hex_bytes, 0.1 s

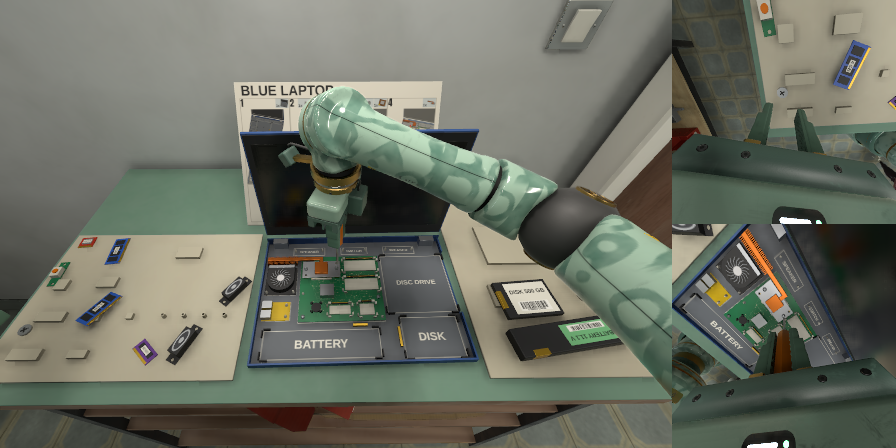R 1 391 333, 1 100 0, 34 0 94, 16. L -535 425 204, 0 100 0, 96 0 -28, 32. Base. Head -1 47. Camera 507, 0 73 68, 100 0 0

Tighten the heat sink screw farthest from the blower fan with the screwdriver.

7FE80280B800800800E04800800800800800800B6A800800800800800
